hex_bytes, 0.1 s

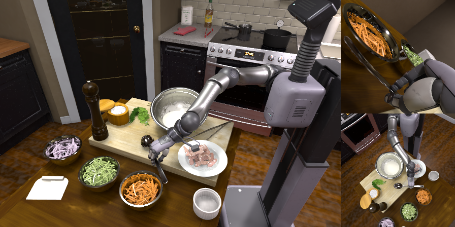R -47 645 575, -23 97 -9, -90 -25 -36, 0, tips 13 32 104, 14 47 105, 5 36 60, -8 34 53. Camera 1613, 1 59 81, 100 -1 0

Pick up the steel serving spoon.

7D07E480183A7EE7E4FFF800800800800800800800800800800800800
